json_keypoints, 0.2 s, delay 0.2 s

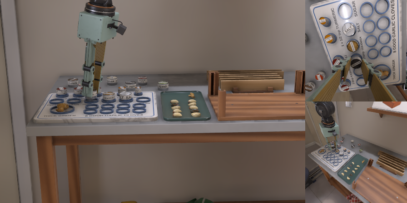R 495 -569 61, 6 16 -98, -94 34 0, 37. Camera -1024 -741 472, 96 -1 -29, -2 -100 -1
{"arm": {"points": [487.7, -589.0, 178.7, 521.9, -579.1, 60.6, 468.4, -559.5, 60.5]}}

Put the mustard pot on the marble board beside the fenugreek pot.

{"arm": {"points": [486.7, -590.2, 168.0, 520.0, -580.2, 49.8, 468.2, -561.2, 49.7]}}
